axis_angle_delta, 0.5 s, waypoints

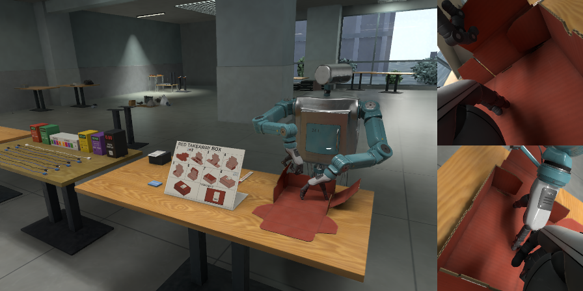R 542 -94 875, -14 -41 -90, 29 85 -44, 30, tips 16 13 108, 17 73 108, 7 44 72. L 572 43 764, 2 -2 -100, -32 95 -2, 96, tips 14 14 122, 21 -106 124, 3 -106 124. Base. Camera 1944 250 1451, -84 -46 -29, -47 88 -3

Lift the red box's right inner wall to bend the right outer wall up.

right position: 0.2 -0.4 1.2; rotation: 0.96 -0.28 0.01 3.6; gripper: 3.2; thumb: -0.1 -0.5 -0.1; index: 0.0 0.1 0.0; middle: 0.0 0.0 0.2
left position: -0.3 0.0 -1.2; rotation: 0.67 0.73 -0.15 2.4; thumb: 0.1 -0.2 0.0; index: 0.0 0.0 0.0; middle: 0.1 -0.2 0.1
base: 0.0 0.0 0.0
